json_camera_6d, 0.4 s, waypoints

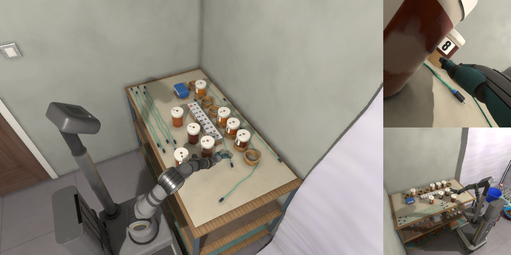R 166 205 1413, 36 42 83, 84 -54 -9, 17, tips 58 74 73, 25 100 97, 5 107 103. Base. Camera 1187, 0 -68 -73
{"arm": {"position": [0.166, 0.205, 1.413], "rotation": [-0.411, -0.733, 0.543, 0.837, -0.539, -0.094], "gripper": 0.017, "thumb": [0.058, 0.074, 0.073], "index": [0.025, 0.100, 0.097], "middle": [0.005, 0.107, 0.103]}, "base": [0.000, 0.000, 0.000]}

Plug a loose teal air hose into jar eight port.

{"arm": {"position": [0.167, 0.206, 1.413], "rotation": [-0.410, -0.732, 0.544, 0.838, -0.537, -0.092], "gripper": 0.017, "thumb": [0.058, 0.073, 0.073], "index": [0.025, 0.100, 0.097], "middle": [0.005, 0.106, 0.103]}, "base": [0.000, 0.000, 0.000]}
